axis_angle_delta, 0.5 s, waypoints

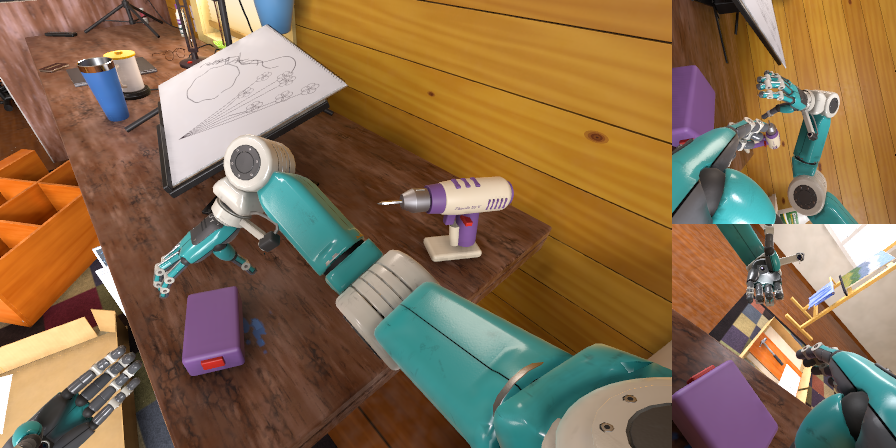R 423 -95 126, -7 8 -99, 26 96 6, 63, tips 10 -19 75, 14 84 73, 3 85 72, -8 85 70, -20 80 58. L 349 51 152, -45 -56 69, -59 77 25, 63, tips 10 25 70, 14 -88 70, 3 -88 71, -8 -88 68, -21 -83 55. Head -38 41. Camera 120 -52 458, 59 -46 -66, -62 -79 0

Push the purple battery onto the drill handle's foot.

right position: 0.7 1.0 -5.1; rotation: -0.29 0.25 -0.93 8.9; thumb: 0.0 -0.6 -0.5; index: 0.0 0.3 -0.2; middle: 0.0 0.2 -0.2; ring: 0.0 0.2 -0.2; little: 0.0 0.4 -0.3
left position: -2.5 2.3 -0.6; rotation: -0.43 -0.74 0.51 17.2; thumb: -0.1 0.0 0.0; index: 0.0 0.0 0.0; middle: 0.0 0.0 0.0; ring: 0.0 0.1 0.1; little: 0.0 0.0 0.0
